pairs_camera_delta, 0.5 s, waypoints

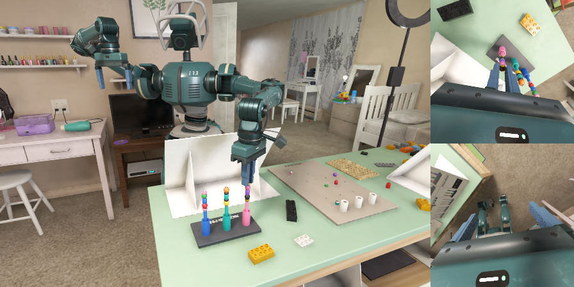R -390 -225 903, 1 94 35, -98 -7 21, 110. L 95 107 676, 0 94 35, -65 26 -71, 13. Base. Camera 504, -1 -94 -35

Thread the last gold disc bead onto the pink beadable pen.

L: position x=+0 y=+2 z=+0 rotation rx=-0.1 ry=+0.0 rz=-0.1 grip=+10 | base forward=+0 left=+0 turn_left=+0.0
